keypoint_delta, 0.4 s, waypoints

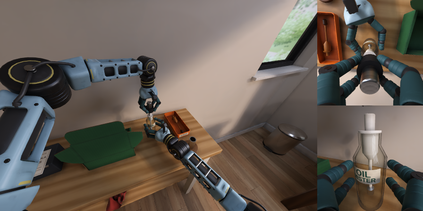R -44 472 431, -65 6 75, 76 0 65, 59, tips 18 -37 131, 19 38 131, -19 38 131, -19 -38 131. L -48 350 435, 0 100 0, -92 0 -40, 23, tips 19 19 130, 19 -20 130, -19 -16 130, -19 14 130. Base. Camera 537, 0 61 80, 100 0 0

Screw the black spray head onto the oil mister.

R501501498517498516482498485t500507500i500493500m500493500r500507500 L500508502514499505486499492t498481493i503532482m504529485r503469481 B500500500
